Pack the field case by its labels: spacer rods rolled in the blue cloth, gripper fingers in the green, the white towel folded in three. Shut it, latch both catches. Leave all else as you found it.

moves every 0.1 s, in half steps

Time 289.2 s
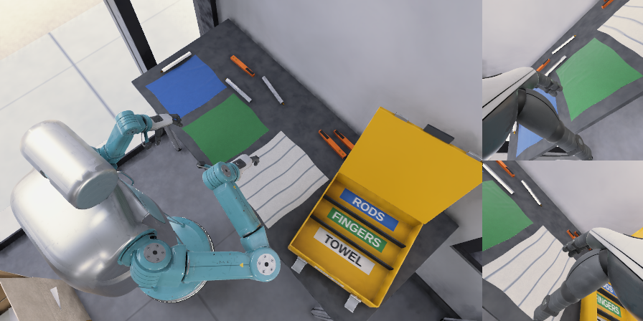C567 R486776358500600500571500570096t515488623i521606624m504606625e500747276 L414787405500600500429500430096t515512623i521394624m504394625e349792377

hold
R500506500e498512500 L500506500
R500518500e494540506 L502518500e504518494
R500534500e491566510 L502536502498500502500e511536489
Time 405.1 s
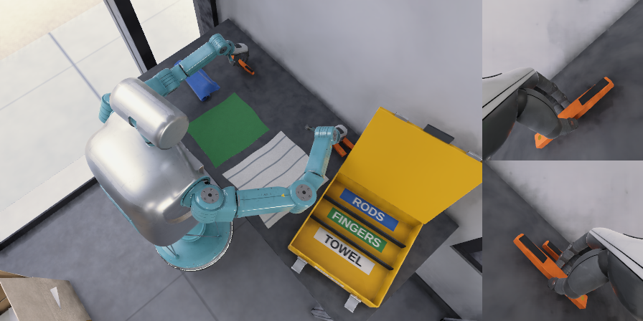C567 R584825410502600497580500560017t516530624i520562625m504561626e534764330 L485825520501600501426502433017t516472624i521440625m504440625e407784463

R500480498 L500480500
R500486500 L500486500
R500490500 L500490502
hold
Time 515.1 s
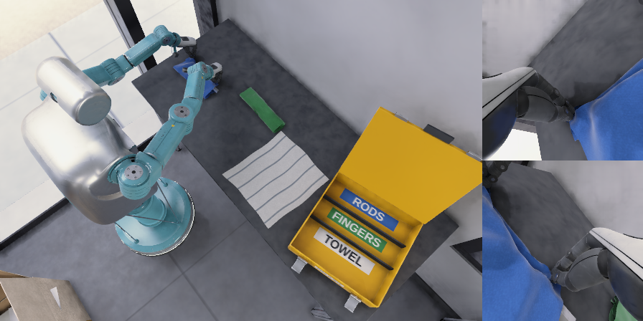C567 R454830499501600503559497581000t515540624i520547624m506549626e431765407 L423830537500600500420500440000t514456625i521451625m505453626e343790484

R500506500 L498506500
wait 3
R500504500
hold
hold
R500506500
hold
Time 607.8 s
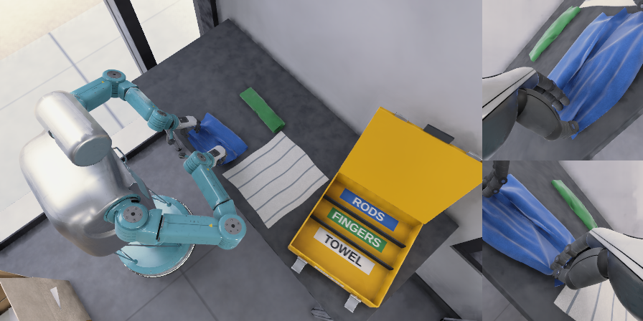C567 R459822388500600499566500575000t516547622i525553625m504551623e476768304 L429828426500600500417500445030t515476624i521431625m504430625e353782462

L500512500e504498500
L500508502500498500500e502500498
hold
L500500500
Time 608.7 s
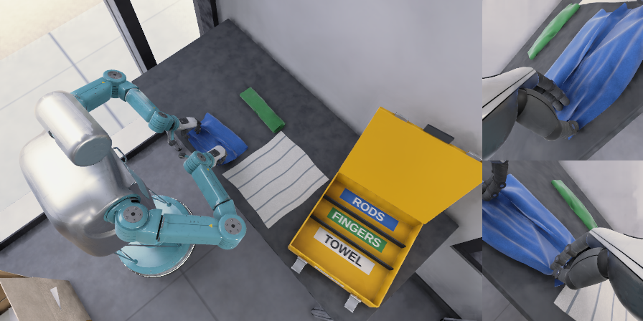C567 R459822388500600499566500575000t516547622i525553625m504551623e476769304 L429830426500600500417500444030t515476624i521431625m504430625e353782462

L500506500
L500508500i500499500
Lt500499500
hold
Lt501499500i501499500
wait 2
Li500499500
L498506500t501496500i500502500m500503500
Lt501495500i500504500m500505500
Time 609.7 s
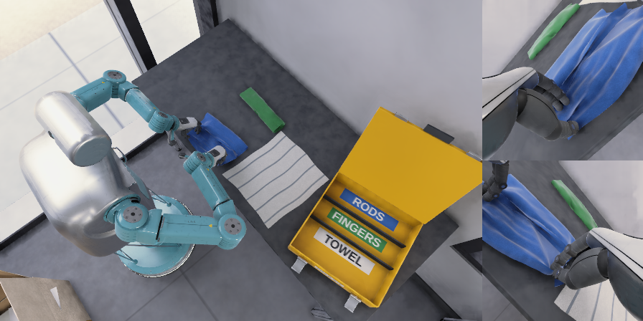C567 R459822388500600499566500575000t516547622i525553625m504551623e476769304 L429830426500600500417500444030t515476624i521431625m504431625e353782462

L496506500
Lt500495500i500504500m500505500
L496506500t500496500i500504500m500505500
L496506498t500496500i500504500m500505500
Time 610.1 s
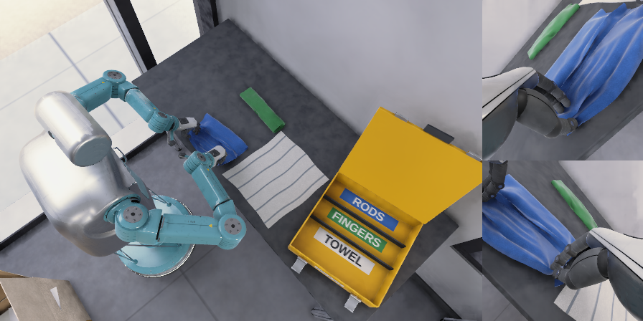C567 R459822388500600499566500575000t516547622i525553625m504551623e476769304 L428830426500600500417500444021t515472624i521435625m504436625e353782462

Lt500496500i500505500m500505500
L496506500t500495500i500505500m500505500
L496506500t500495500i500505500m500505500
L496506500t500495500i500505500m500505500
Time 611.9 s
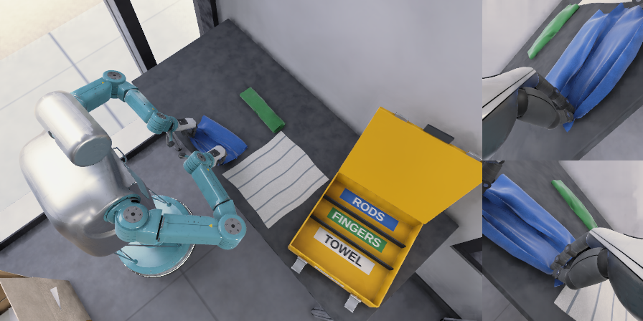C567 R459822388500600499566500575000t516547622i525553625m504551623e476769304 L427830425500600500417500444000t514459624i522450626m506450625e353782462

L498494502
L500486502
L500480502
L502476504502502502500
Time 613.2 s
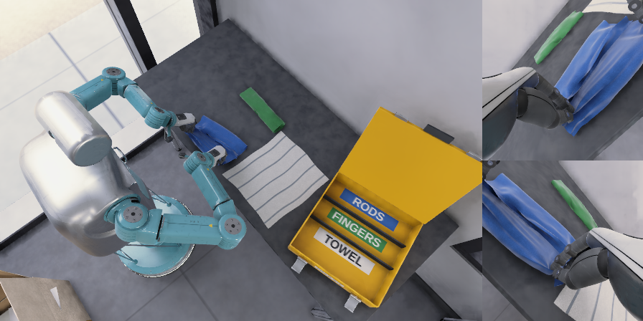C567 R459822388500600499566500575000t516547622i525553625m504551623e476768304 L428821426499600501417500445000t514459624i522450626m506450626e354779463

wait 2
R504496502 L502498504
R508492506 L504494506500498500500
R513486513500498500500 L506492508500496500500
R519484517i495482491 L507490510500496498500
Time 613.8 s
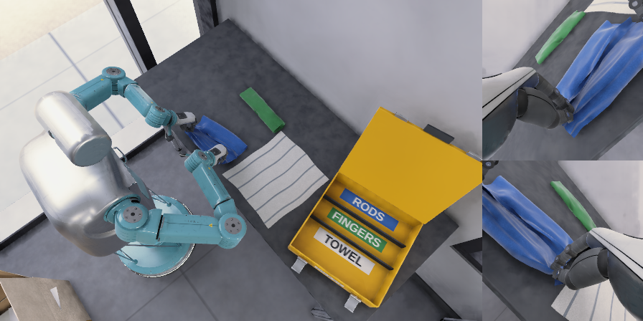C567 R461820389500600500566500575000t516546622i525553626m505551624e476768304 L428820427499600500417500444000t514459624i522450626m506450626e354778463

R519482517 L509490511500496498500
R519480517500498500500 L509490513
R521484517t505524488i499481491e506482508 L509492513500498500500
R521484519t505524488 L509492515500498500500
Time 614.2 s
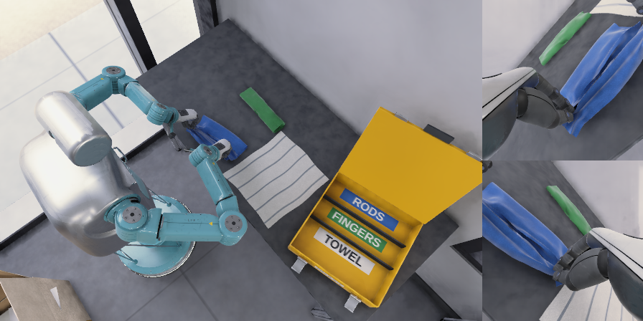C567 R465816393500600500565501576000t514544623i520554625m505551624e477765306 L430818429500600500419500442000t514459624i522450626m506450626e355777464

R521486519 L511492515500498500500
R521488519502500500500 L513494515
R523490519 L515496515
R523490521 L513498515e504488504
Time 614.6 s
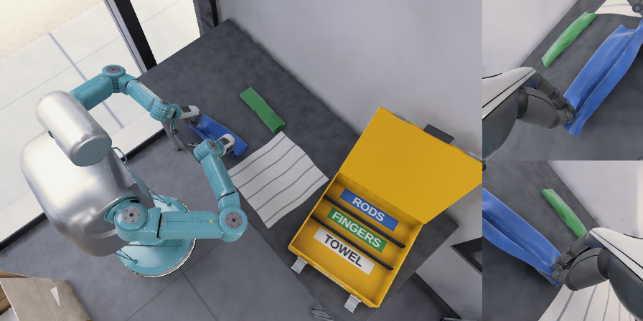C567 R469814397500600500565500576000t515544623i523553625m505551624e478763309 L433817432500600500419500441000t514459624i522450626m506450626e356776464

R521492521 L513498515
R521492521 L515496517
R523496521 L515498517
R523500521 L515500517
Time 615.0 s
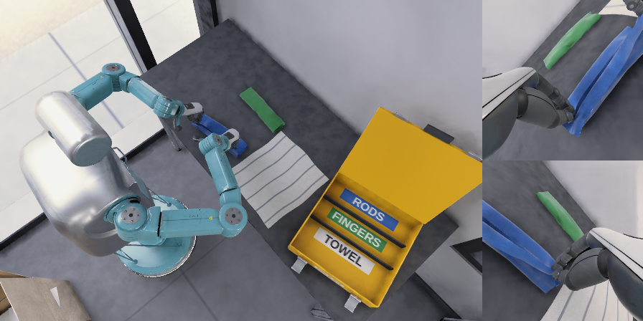C567 R474812402499600500565500576000t515544623i523553625m505551624e478762312 L437816436500600500419500441000t514459624i522450626m506450626e357774464

R521504519 L515504517
R521508519 L515504517
R521510521 L515506517
R521512519 L515506517
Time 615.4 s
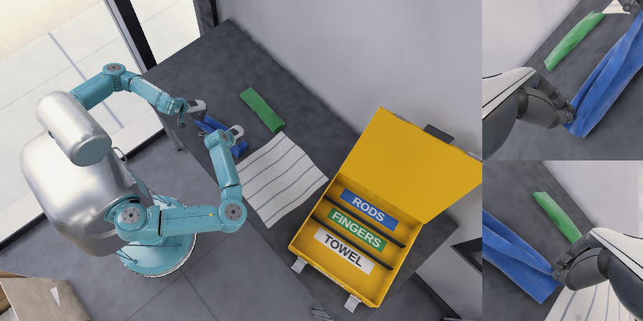C567 R479813407500600500565500576000t515544623i523553625m505551624e477763316 L440817439500600500419500441000t514459624i522450626m506450626e358774464

R521512519 L517506519
R521514519 L517506519
R519518517e497500516 L517508519
R517520517 L519510519
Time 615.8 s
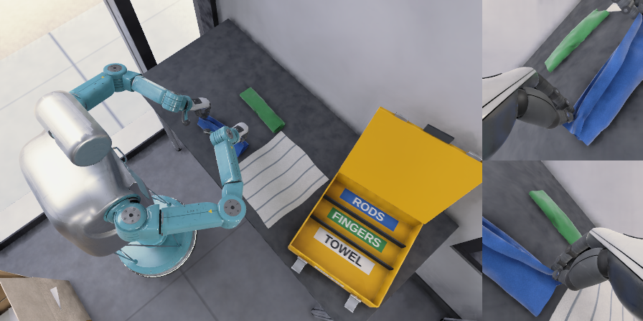C567 R483816411499600500565500576000t515544623i523553625m505551624e477763319 L444819443500600500419500441000t514459624i522450626m506450626e359774463

R517520515 L521512521
R517524515 L521514521
R515524513 L519514521
R511522511 L519514521
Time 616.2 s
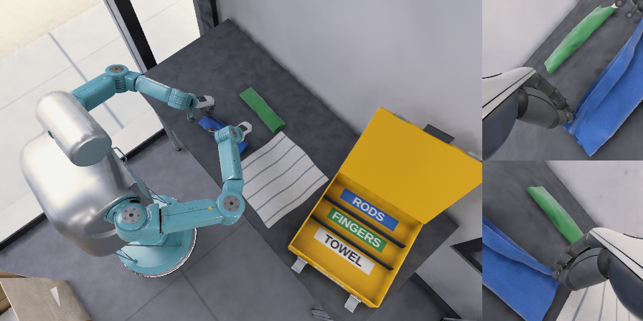C567 R487821414499600500565500576000t515544623i523553625m505551624e476765322 L448822447500600500419500441000t514459624i522450626m506450626e361774462

R510520509 L517514519
R508518506 L513514515
R504514504 L509510511
R502510502 L508508508
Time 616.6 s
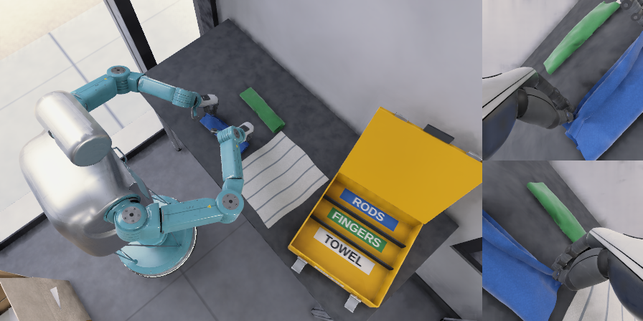C567 R488825416500600500565500576000t515544623i523553625m505551624e475767324 L451824450500600500419500441000t514459624i522450626m506450626e362775461

hold
hold
hold
hold
R504502502 L502502504
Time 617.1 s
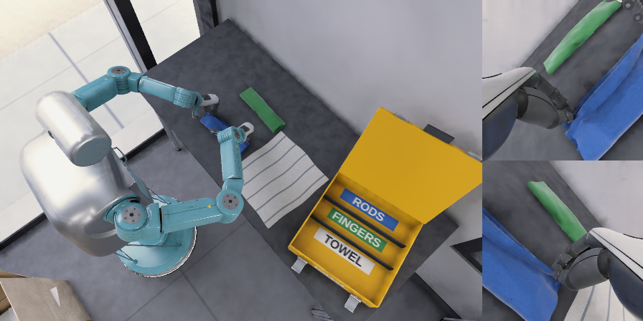C567 R488825416500600500565500576000t515544623i523553625m505551624e474767324 L452825451500600500419500441000t514459624i522450626m506450626e362775461

R506502504 L504504506
R506504504 L506506508e504494502
R508506504 L507506510
R508508504 L509508511
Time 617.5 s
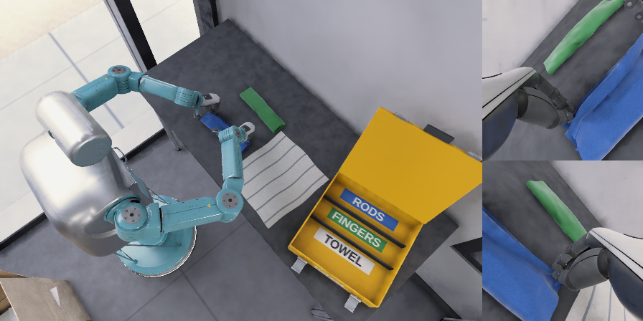C567 R489826417500600500565500576000t515544623i523553625m505551624e474767325 L453826452500600500419500441000t514459624i522450626m506450626e363774461

R508508504498500498500 L508512508
R506510502 L504512506
R506510502 L502512506
R504508500 L502510506
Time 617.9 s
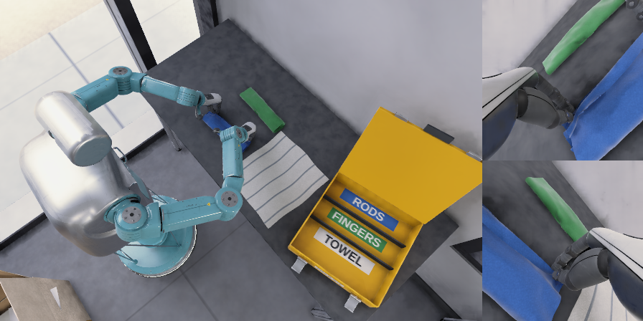C567 R491828418500600500565500576000t515544623i523553625m505551624e474768327 L455828454500600500419500441000t514459624i522450626m506450626e364775460

R502506500 L500508504
hold
hold
L498502504
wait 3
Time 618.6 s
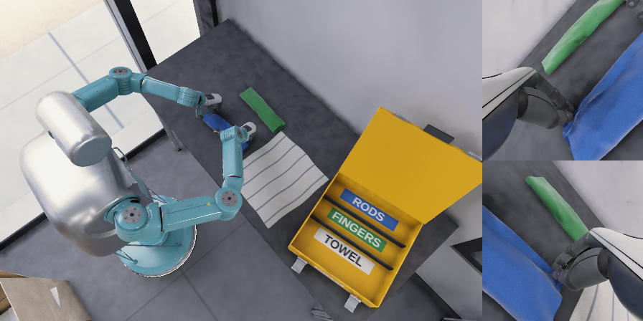C567 R491829418500600500565500576000t515544623i523553625m505551624e473769327 L455829454500600500419500441000t514459624i522450626m506450626e364775460

R504500500 L500502504
R506500502t502515493i497489494m500497498 L502502506t504479491i498513494m498506496
R508500504t501498499i498501498m499506500 L504500508t502497498i499496500m499494499
Rt500486502i499510500m499512501 L504500508t502510500i499492499m499488500
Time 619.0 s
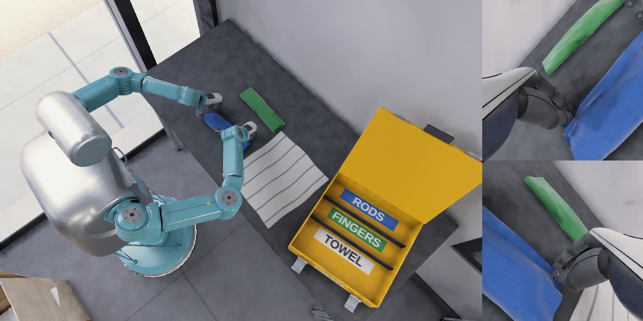C567 R492829419500600500565500576000t515543622i522556625m504554624e473768328 L456829455500600500419500441000t513459624i521448626m504446625e364775460

R506500502502500500500t500484502i499510500m500513501 L504500506t502513500i500488499m500487500
R506500502t500485502i500509501m500509501 L506500504t502514500i501486499m499490500
R504500502500500502500t500494501i500504501m500503501 Lt500506500i501492500m499496500
R500500502t500499500i500501500 Li500497501m500499500
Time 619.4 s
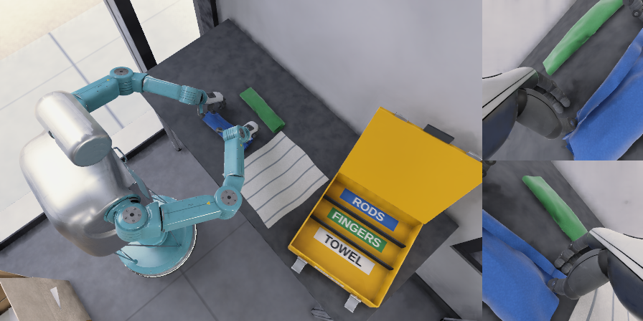C567 R493829419500600500565500576022t515528624i521565625m504565625e473768328 L456829456500600500419500441022t516472624i521435625m504435625e365775460

Rm500499500 Li500501501
Ri500499500
hold
hold
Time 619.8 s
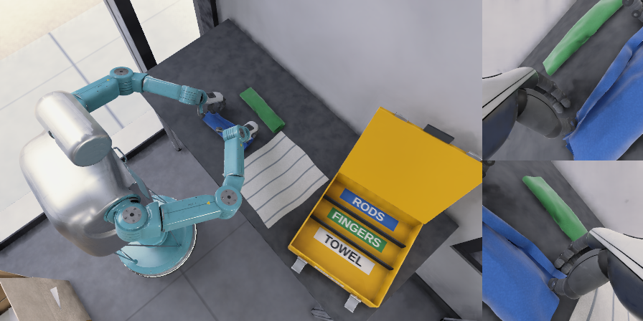C567 R493829419500600500565500576021t515529624i521564625m504564625e473768328 L456829456500600500419500441021t515471624i521436625m504435625e365775460

hold
hold
R500492500 L500492500
R500484500 L500484502498500500500
R500474500500500498500 L498476502
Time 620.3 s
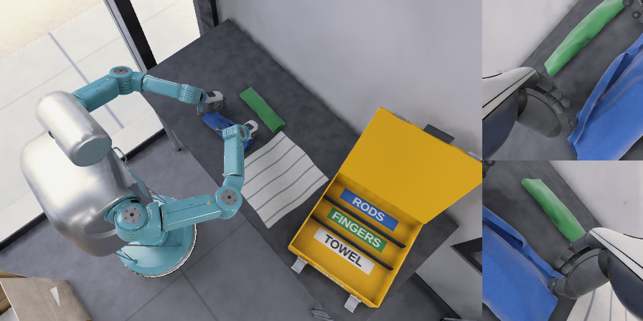C567 R493827419500600500565500576020t515529624i521564626m504564625e473768328 L456826456500600500419500441021t515471624i521436625m504435625e365774460

R500470500 L496472502
R498470496e508480492 L494470498
R493472490 L490470495
R489472485 L484472491
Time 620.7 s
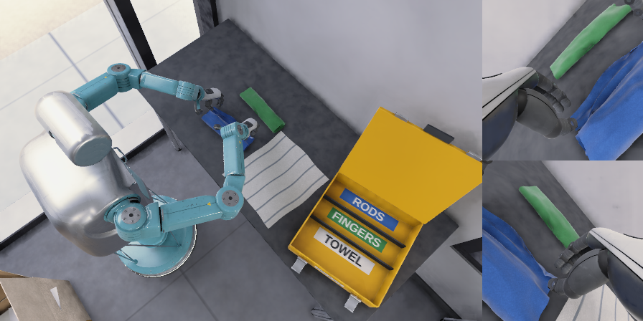C567 R492820418501600500565500576020t515529624i521564626m504564625e475764326 L455820456500600500419500441021t515471624i521436625m504435625e364772462

R487474481 L481474489
R487478481 L483478489
R489480485 L484482491
R493486490 L488486491
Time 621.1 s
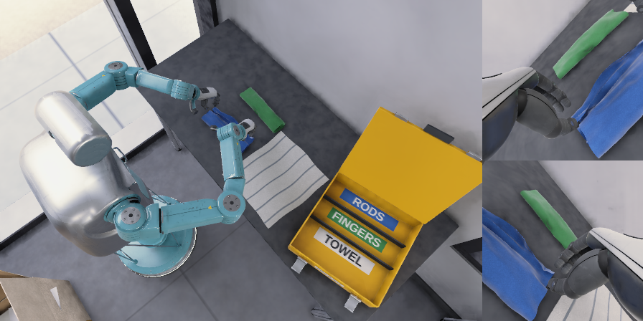C567 R489816415501600500565499576020t515529624i521564626m504564625e476762322 L451816453500600500419500441021t515471624i521436625m504435625e361771464

R494490492 L492490494
hold
hold
hold
R496504498t500494500i500506500m500506500 L496502498500498500500t500506500i500493500m500494500
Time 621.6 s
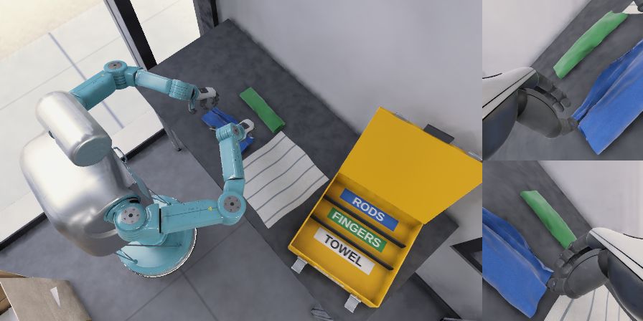C567 R489814413500600500565500576020t515529624i521564626m504564625e477762321 L450815453500600499419500441021t515471624i521436625m504435625e361770464

R494506492500502500500t500489500i500512500m500511500 L492504494500494500500t500512500i500488500m500488500
R491510487500506500500t500484500i500516500m500515500 L489510489500490500500t500516500i500484500m500484500e500500500
R489512485500506500500t500482500i500517500m500516500 L487514487502490500500t500518500i500483500m500483500e500504498
R489516485500506500500t500484500i500515500m500515500 L489514489502490500500t500515500i500486500m500486500
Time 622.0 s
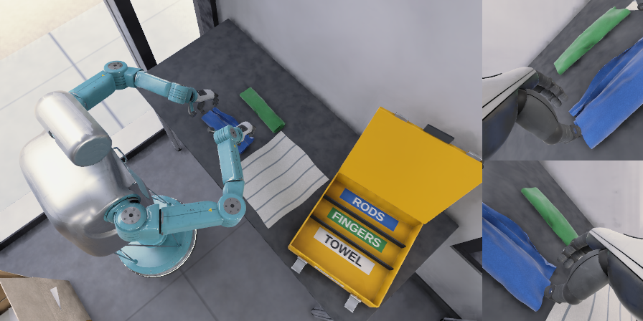C567 R487816412500600500567500575046t515517624i521578626m504577625e477763320 L448816451500600500422500437047t515484624i521422626m504422625e361771464

R491518487500506502500 L489518487500490500500
R493522490500504502500 L491522489500492500500
R494524494500502500500m500502500 L494524494
R496526496 L496524498500498502500
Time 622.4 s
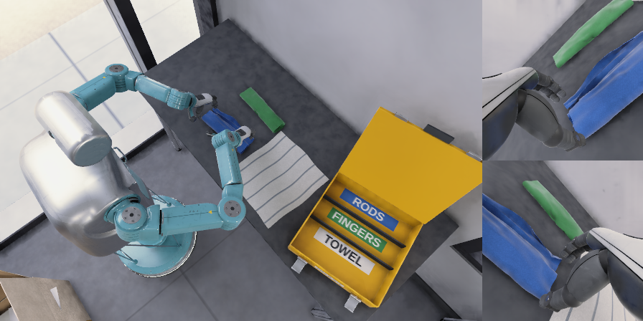C567 R485821409500600500569500572071t515504624i521590626m504589625e476766318 L446821449500600500426501432070t515496624i521411626m504411625e360774463

R498524498 L498524498
R500518500 L500520500
R500512500 L500514500
R500506500
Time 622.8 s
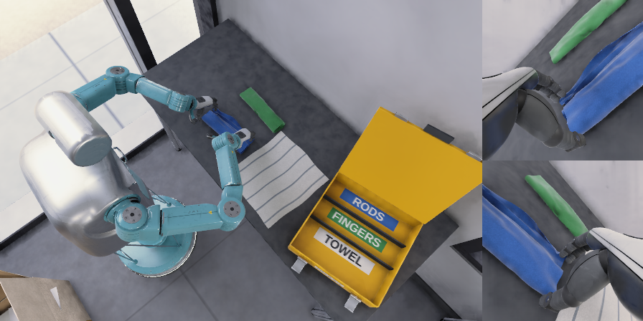C567 R485825409500600500569500572072t515503624i521590626m504590625e476768318 L446825449500600500427500432071t515496624i521411626m504411625e360776462

hold
hold
R498506502 L502506498
R498512502500502500500 L502512498
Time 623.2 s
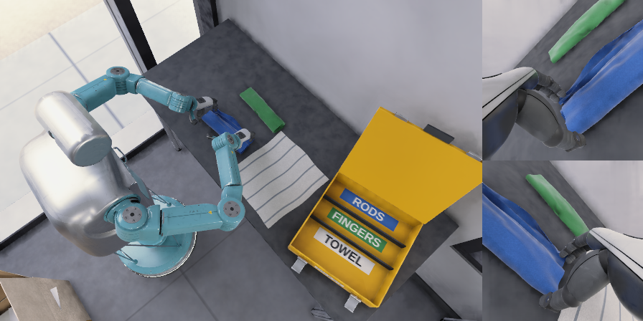C567 R485826409500600500569500572072t515503624i521590626m504590625e475768318 L446825448500600500427500432071t515496624i521411626m504411625e360776462

R498516502e500500506 L502516498
R498514500e500500504 L502514498500500498500
R498512502 L502514496
R498514502 L502512498
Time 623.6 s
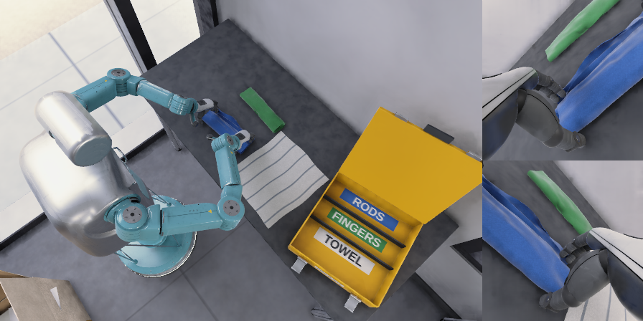C567 R484829409500600500570500571072t515503624i521590626m504590625e475769319 L446829448500600500427500432071t515496624i521411626m504411625e360778461

L502508498
hold
R500500500
hold
Rt500503500i500499500m500497500 Lt500496500i500502500m500503500
Rt500506500i500496500m500495500 Lt500493500i500504500m500505500
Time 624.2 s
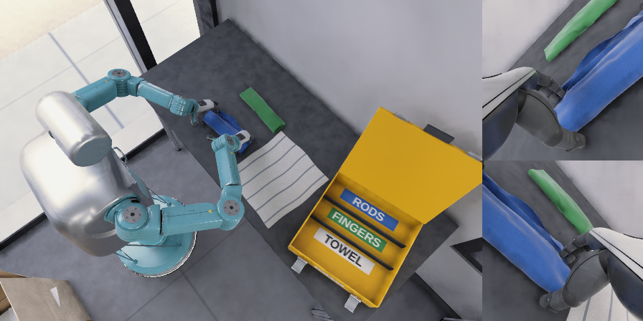C567 R484830409500600500570500571071t515504624i521590626m504589625e475770319 L447830448500600500427500432070t515496624i521411626m504411625e361778460

Rm500495500 Lm500505500
Rt500505500i500496500m500495500 Lt500494500i500504500m500505500
Rt500505500i500496500m500495500 Lt500495500i500504500m500505500
Rt500505500i500496500m500495500 Lt500496500i500504500m500505500
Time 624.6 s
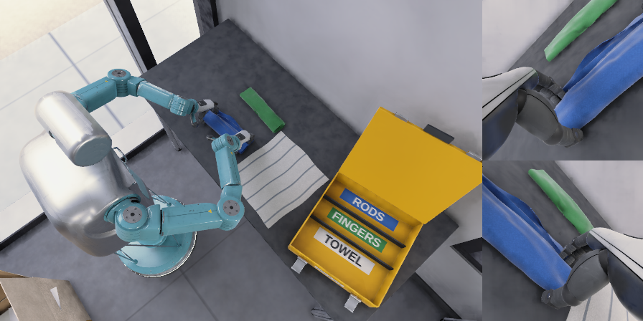C567 R484830409500600500570500571059t515510624i521585626m504583625e475770319 L447830448500600500427500432056t515488624i521416626m504417625e361778460

Rt500504500i500496500m500495500 Lt500496500i500504500m500505500
R500502500t500504500i500495500m500495500 L500502500t500496500i500505500m500505500
R500504500t500504500i500495500m500495500 Lt500496500i500505500m500505500
Rt500504500i500495500m500495500 L500504500t500496500i500505500m500505500
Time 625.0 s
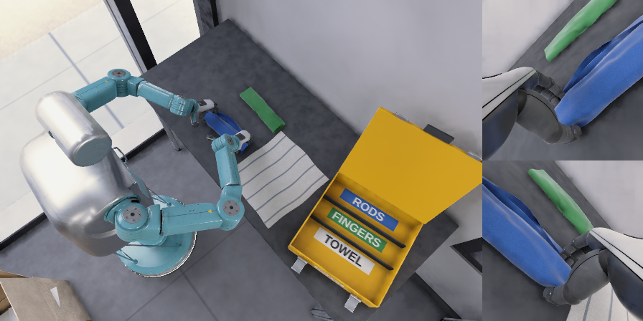C567 R484830409500600500570500571049t515515624i521580626m504578625e475770319 L447830448500600500427501432048t515484624i521420626m504423625e361778460

Rt500504500i500495500m500495500 Lt500496500i500505500m500505500
R498504500t500504500i500494500m500495500 Li500506500m500505500
Rt500504500i500494500m500495500 Lt500497500i500506499m500504500
Rt500504500i500494500m500495500 Lt500497500i500506499m500504500
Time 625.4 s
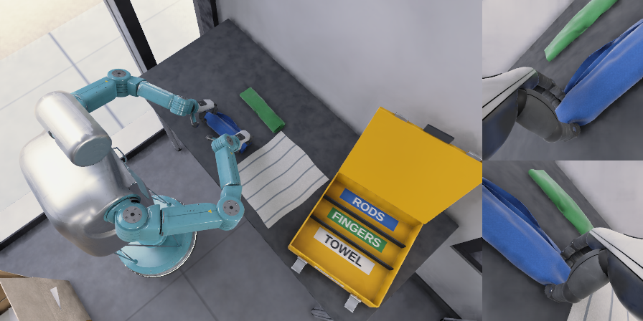C567 R484830409500600501570499571037t515520624i521573626m504571625e475770319 L447830448501600500427501432037t515480624i521426626m504429625e361778460

R500504498t500504500i500494500m500495500 Lt500496500i500506500m500504500
Rt500504500i500493500m500495500 Lt500496500m500504500
Rt500504500i500493499m500495500 L500504500t500496500i500504500m500504500
Rt500504500i500493499m500495500 Lt500496500i500506500m500504501
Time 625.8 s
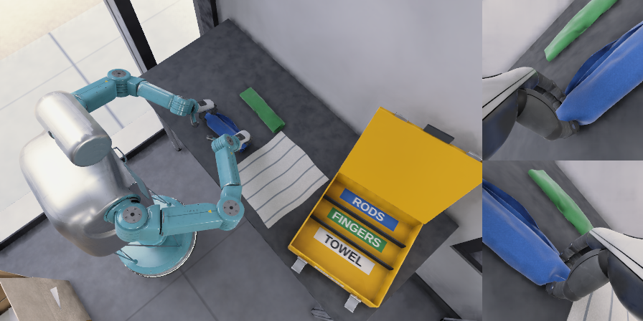C567 R484830409500600501570499572027t515524624i521567626m504565625e475770319 L447830448501600500427501432028t515476624i521431626m505434625e361778460

R500502500t500505500i500493500m500495500 Lt500496500i500506500m500504501
R500502500t500505500i500495500m500495500 L498504498t500496500i500506500m500504501
Rt500505500i500494500m500495500 Lt500496500i500507500m500505500
Rt500505500i500493499m500495500 L498504500t500495500i500507500m500505500
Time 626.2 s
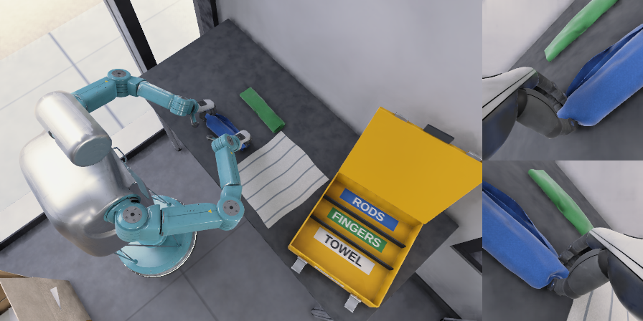C567 R484830409500600500570500571017t515529625i521561626m504558625e475770319 L447830448501600500427501432018t516472624i521437626m505440625e361778460

R500504498t500505500i500493500m500495500 Li500507499m499505500
Rt500506500i500493500m500495500 Lt499495500i500508499m499505500
Rt500506499i500493499m500495500 Lt499495500i500508499m500505500
Rt500507500i500491499m500495500 L500502500t500494499m500505500
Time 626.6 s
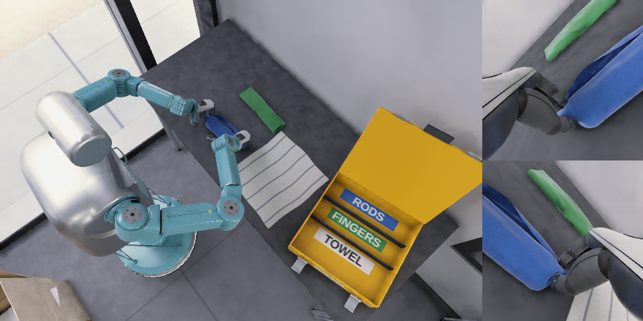C567 R484830409500600501570499571007t516533625i521556627m504553625e475770319 L447830448501600500427501432010t515469625i521442626m504445625e361778460

Rt500507499i500492498m500495500 Lt500493499i500507499m500505500
Rt500507499i500497499m500495500 L500504500t500492499i500502499m500505500
R500504500498500500500t500510497i499493498m500497499 Lm500505500
R500502500t501521493i498486495m500494497 Lt501487496i499510496m500503498
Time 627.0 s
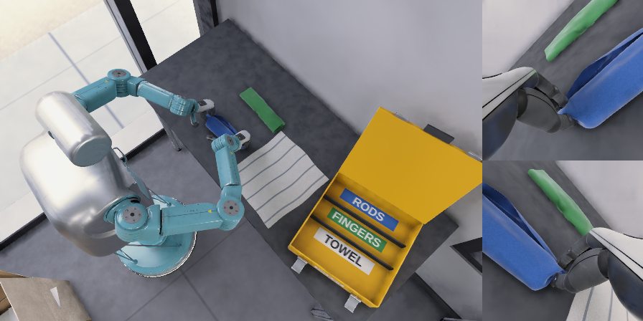C567 R484830409500600500570500571001t516535625i522553626m504548626e475770319 L447830448501600500427501432003t515466625i521445626m504451626e361778460

Rt503531487i497479491m501491494 Lt502476491i498518494m501507496
R500504500t503532485i497478489m501490494 Lt503467485i498524490m501510494
Rm501490494 L498502500t503469486
R500502500
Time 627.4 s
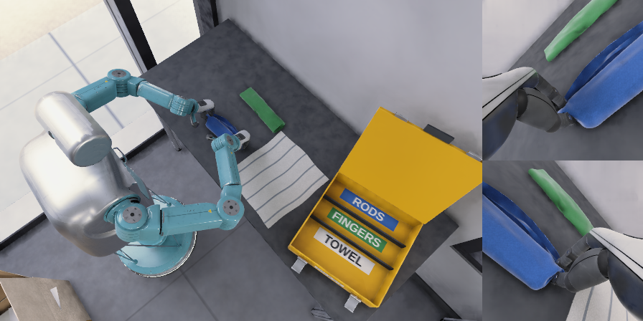C567 R484830409500600500570500571000t516538625i522551626m505548625e475770319 L447830448501600500427501432000t515464625i519448626m503452625e361778460

L500504502t503468485i499523489
hold
L500504500
R500504500 Lm503509495
Li498523489
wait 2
Rt503530486 L500502500
hold
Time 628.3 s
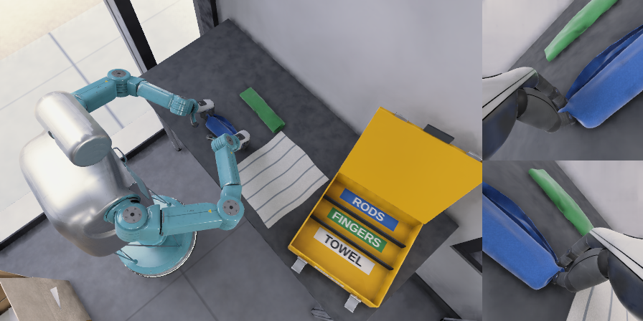C567 R484830409500600500570500571000t516538624i522552626m504544623e475770319 L447830448500600500427500432000t517464625i521448626m502453624e361778460

hold
hold
L500504500
R502502500
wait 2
R500504500
hold
R500502500 L500502500
hold
L500504500
hold
R500504500
hold
L500502500
hold
L500504500
